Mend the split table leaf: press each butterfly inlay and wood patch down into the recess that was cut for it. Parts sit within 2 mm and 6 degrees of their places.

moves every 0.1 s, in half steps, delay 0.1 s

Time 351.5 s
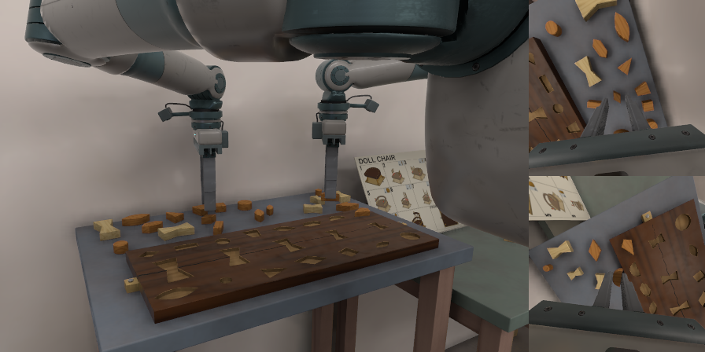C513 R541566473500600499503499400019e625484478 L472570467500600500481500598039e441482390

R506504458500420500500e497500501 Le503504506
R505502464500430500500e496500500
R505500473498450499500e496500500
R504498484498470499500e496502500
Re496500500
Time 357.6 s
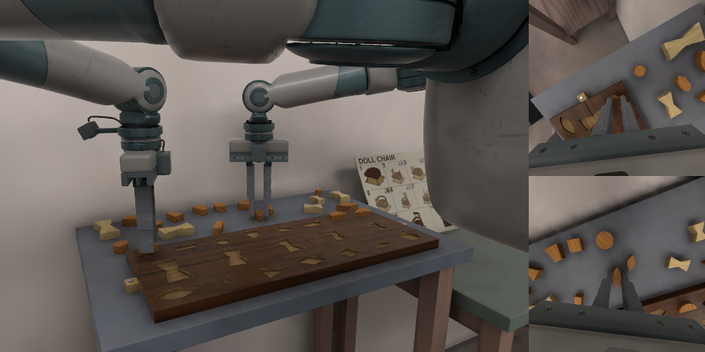C513 R500577474500600499600500500021e584492469 L453572414500600500486500599018e415480342

L501528494
R503496499 L501530494
R503478499
R501458498500504500500
R503444495500516500500 L501516494
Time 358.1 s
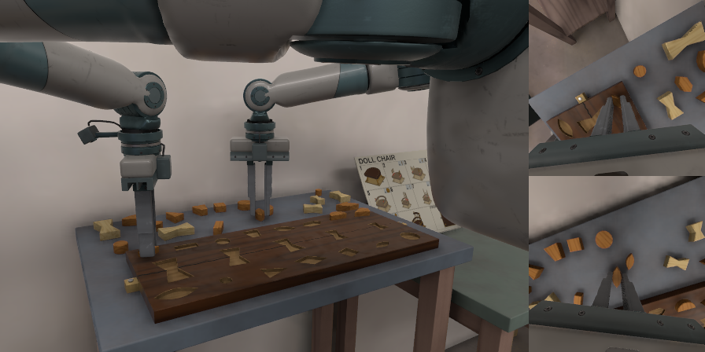C513 R500575473500600499600500500021e584492469 L453574414500600501486499599017e415481342

R505444487500528500500 L502504496
R511458479500540500500 L502502496
R512470473500546500500
R516482470500550500500e509486505
R516490470500552500500
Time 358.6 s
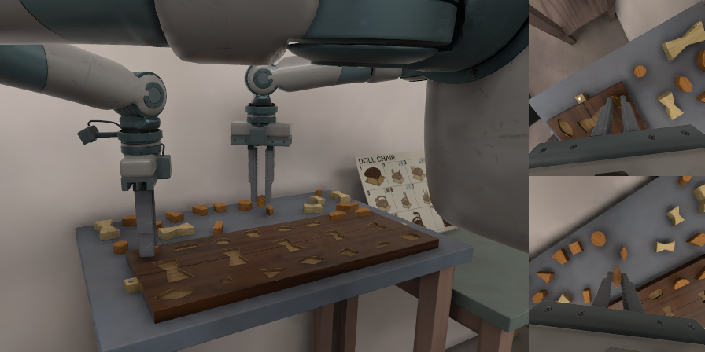C513 R501567470500600500598500478021e586487470 L453574414500600501486499599017e415481342

R517496468500552500500
R517498468500552500500
R517498468498552499500
R516498470498552499500
R516498470498552499500
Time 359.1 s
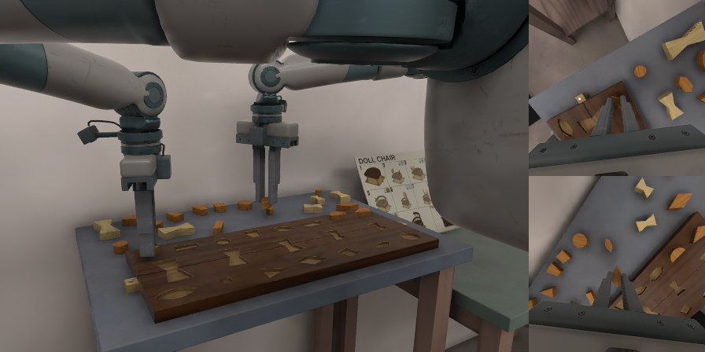C513 R504566464500600500584500445021e588485471 L453574414500600501486499599017e415481342

R516498470500552500500e504496502
R517498468500552500500
R515498467500552500500
R516498470500552500500
R516498470500552500500
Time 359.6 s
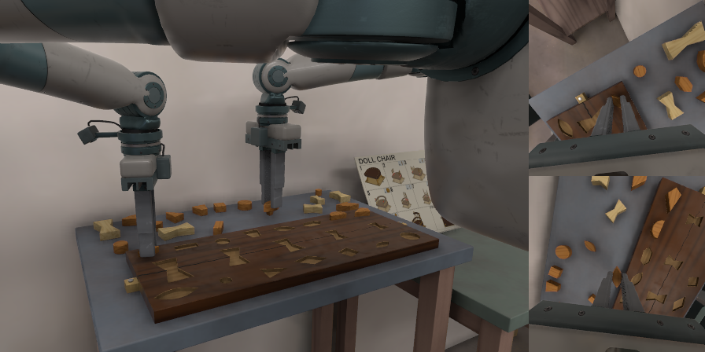C513 R507566458500600500559500419021e590485472 L453574414500600501486499599017e415481342

R516498470500552500500
R516498470498552499500
R517500468498552499500
R516500470498550499500e502496501
R515500472500546500500e504500502 Le501498507
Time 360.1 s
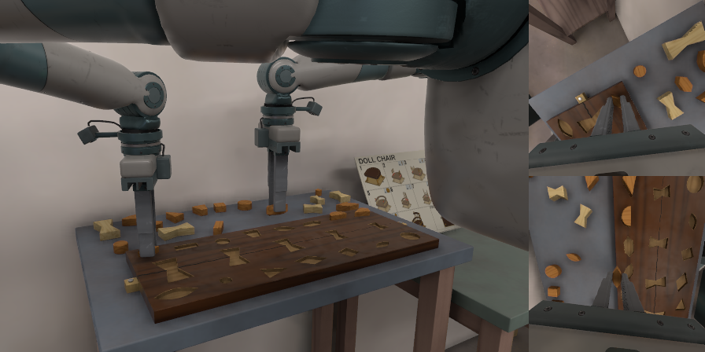C513 R510566453500600499526499404021e592485472 L453574414500600501486499599017e415481342

R512500477500542500500e500500500
R508500484500530500500
R506502489500518500500
R505500496500508500500
hold
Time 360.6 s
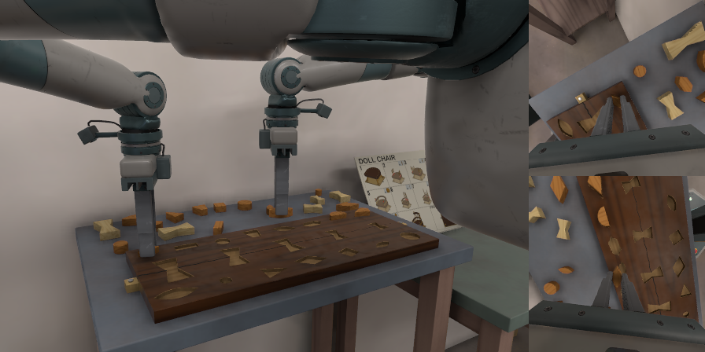C513 R512567449500600499503499400021e592485473 L453574414500600501486499599017e415480342

R503498499
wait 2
R507506488 L502500496500500500510
R510516481 L502498496500500500508
R511524479
R508526484 L503492499
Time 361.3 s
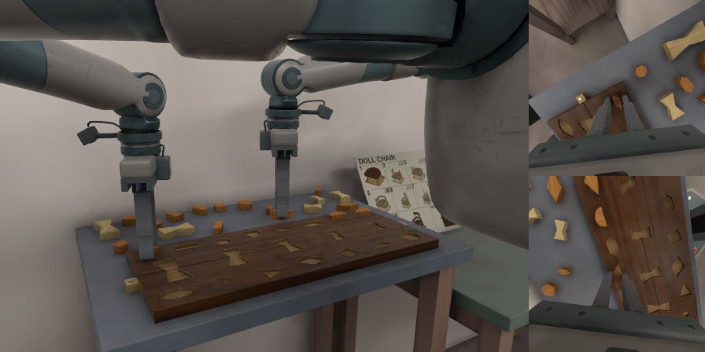C513 R512568448500600499503499400021e592485473 L453574414500600501486500599025e415480342

R506524492 L502474501
R505524496 L498460504500498500500
R504524497 L483460516500488500500
R505524498 L463474530500478500521
R505528498 L442490546497468501500
